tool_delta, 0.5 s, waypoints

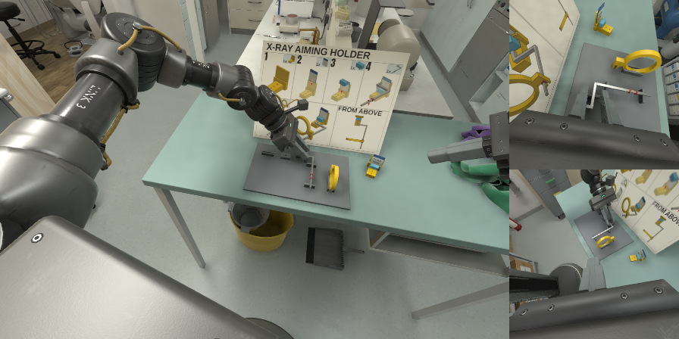R 329 300 285, -60 71 37, 52 0 85, 0. L 154 506 496, 67 73 -16, -23 0 -97, 23. Camera 547, 0 77 64, 100 0 0

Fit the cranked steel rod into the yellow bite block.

R500500500500500500501 L496500505500500500477
